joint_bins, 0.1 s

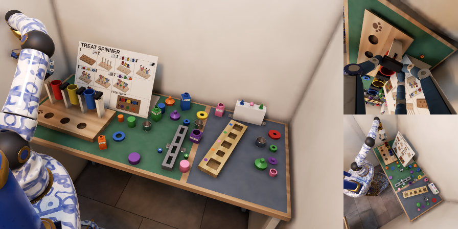R joints -147 -54 -120 67 -56 90 62, 608 -100 186, -8 -22 -97, 75 -66 9, 32, tips 0 -53 148, 8 6 147, -8 6 147. Torso joints 531. Base. Camera -538 -232 838, 69 -31 -66, -37 -93 5

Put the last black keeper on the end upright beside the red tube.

128 127 128 129 128 127 128 31 128 128 128 128 128 128 128 128 128 128 128 128 128
